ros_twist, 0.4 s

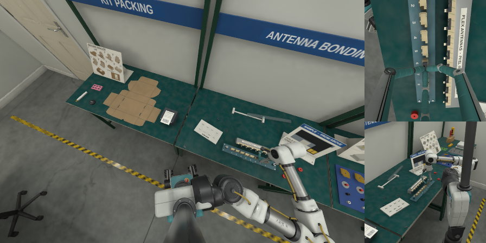R 162 -592 52, 0 0 -100, 45 -89 0, 3, tips 0 -8 199, 8 5 199, -5 3 199. Base. Camera 127 -20 970, 41 -6 -91, -16 -99 -1

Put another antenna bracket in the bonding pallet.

twist: {linear: {x: 0.004, y: 0.002, z: 0.000}, angular: {x: 0.00, y: 0.00, z: 0.00}}
gripper: {position: 0.000}
thumb: {thumb_x: 0.000, thumb_y: 0.000, thumb_z: 0.000}
index: {index_x: 0.000, index_y: 0.000, index_z: 0.000}
middle: {middle_x: 0.000, middle_y: 0.000, middle_z: 0.000}
cmd_vel: {linear: {x: 0.000, y: 0.000}, angular: {z: 0.000}}
